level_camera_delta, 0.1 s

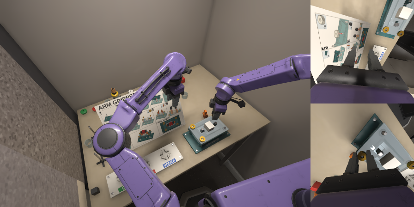R 282 655 447, 0 100 0, -21 0 -98, 26. L 48 515 443, 0 100 0, 48 0 -88, 37. Base. Camera 747, -5 77 64, 100 7 0

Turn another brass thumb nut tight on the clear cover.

R501500501500501500511 L481490498500484500500 B500500500
